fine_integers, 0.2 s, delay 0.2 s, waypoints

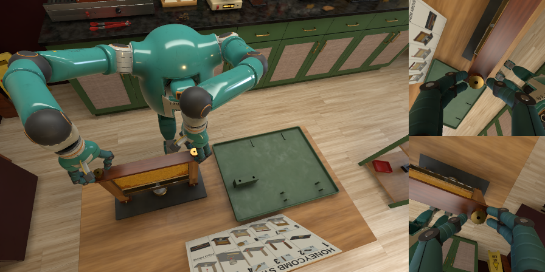R 505 -325 1171, -1 1 -100, 41 -91 -1, 34, tips 0 -26 145, 12 25 147, -12 25 146. L 503 -33 1170, 0 0 -100, -88 -47 0, 33, tips 0 26 145, 12 -24 146, -12 -24 146. Base. Camera 789 -107 1742, -50 18 -85, 25 97 6
50508,-32501,117130,-30631,-6639,66,3381,0,-2570,14539,1152,2548,14673,-1151,2495,14629,50286,-3256,117003,-26906,16179,-36,3294,0,2563,14501,1151,-2437,14604,-1152,-2444,14615,0,0,0

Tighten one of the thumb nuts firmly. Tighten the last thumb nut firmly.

50517,-32626,117095,-28124,-13843,23,3377,0,-2523,14534,1151,2517,14669,-1151,2524,14625,50361,-3423,117000,-30043,9215,-100,3365,0,2566,14492,1151,-2450,14598,-1151,-2512,14608,9,-22,-3
